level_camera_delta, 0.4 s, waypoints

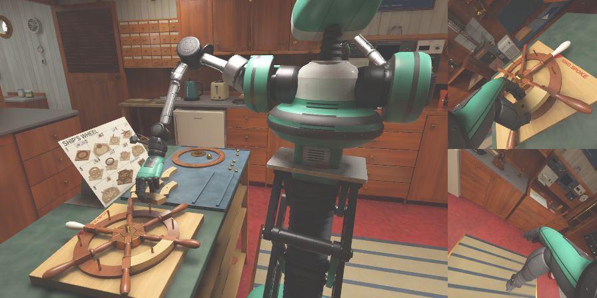R 550 86 1368, 0 100 0, 43 0 91, 96, tips 15 -12 123, 21 106 124, 4 106 125, -13 107 122, -28 104 102. L -264 450 795, 0 100 0, 25 0 97, 29, tips 14 -24 124, 24 -68 125, 6 -69 125, -10 -43 56, -22 -42 50. Base. Camera 558, -1 34 94, 100 2 0

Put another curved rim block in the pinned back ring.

R500500500 L500504500500497502486t502481495i499509498m500511496r500501501l501501501 B500500500
